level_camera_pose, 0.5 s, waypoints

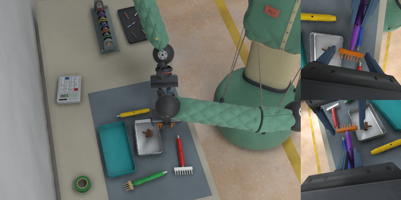R 26 1503 998, 2 72 -69, -100 0 -3, 17. L 28 1503 906, -1 97 26, 100 0 2, 88. Camera 1555, -2 83 56, 100 2 0
R506876499502572431400500497017 L507876477499597526600500502088

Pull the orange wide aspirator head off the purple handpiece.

R506876499502572431400500497000 L507876476499597526600500502040
